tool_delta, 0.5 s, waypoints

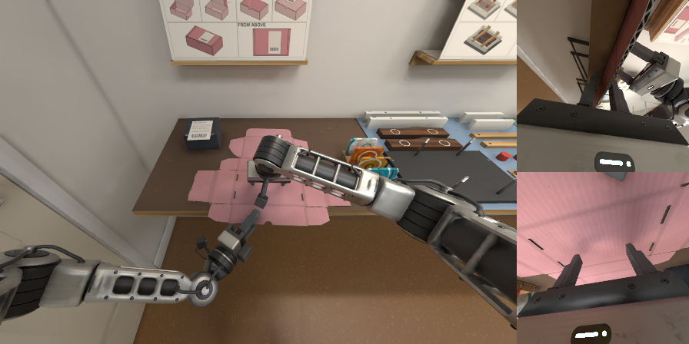R 29 448 378, 1 91 42, -100 0 3, 80. L -8 480 276, 56 0 83, 0 -100 0, 24. Base. Head 0 47. Camera 481, 0 73 68, 100 0 0

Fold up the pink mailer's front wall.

R500500500 L499500499500500500476 B500500500 E500500
